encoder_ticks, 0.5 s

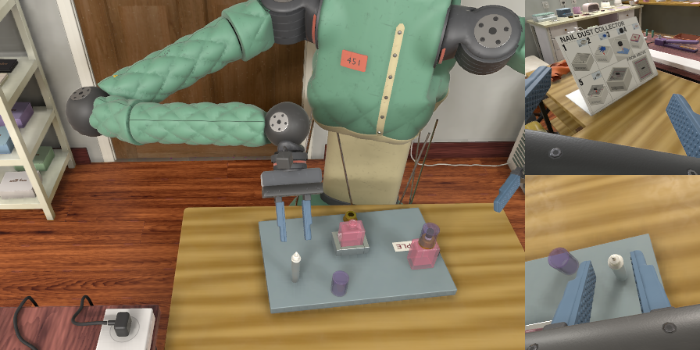R joints 71 44 -72 137 -139 81 63, 648 -38 127, 67 31 -67, 42 -91 0, 35. L joints 46 90 -41 143 17 -31 -120, 637 329 302, 92 -38 -7, -39 -88 -28, 110. Torso joints 469. Camera 1243 114 841, -69 -25 -68, -33 94 -1
2856,2548,1226,3605,461,2971,2768,35,2576,3067,1580,3671,2243,1691,684,110,469

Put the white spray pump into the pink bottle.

2842,2542,1220,3588,440,2952,2763,35,2576,3066,1580,3671,2244,1690,683,110,468
